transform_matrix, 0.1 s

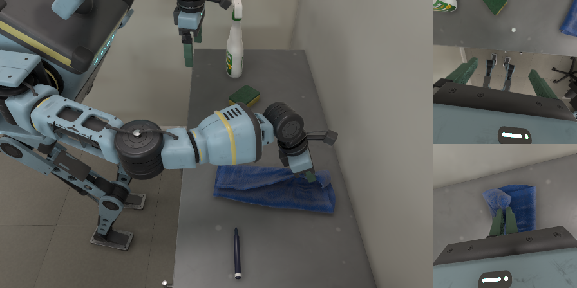R 781 -221 57, 48 2 -88, 14 -99 5, 7. L 432 23 238, 0 0 -100, 0 -100 0, 110. Camera 614 -766 753, -10 66 -75, 99 15 1
right matrix: 0.868 0.141 0.477 0.781 0.148 -0.989 0.022 -0.221 0.475 0.051 -0.879 0.057; gripper: 0.007
left matrix: 1.000 0.001 0.000 0.432 0.001 -1.000 0.000 0.023 0.000 0.000 -1.000 0.238; gripper: 0.110

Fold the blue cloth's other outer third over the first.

right matrix: 0.877 0.073 0.475 0.786 0.040 -0.996 0.080 -0.245 0.479 -0.052 -0.876 0.059; gripper: 0.008
left matrix: 1.000 0.001 -0.001 0.432 0.001 -1.000 0.000 0.023 -0.001 0.000 -1.000 0.238
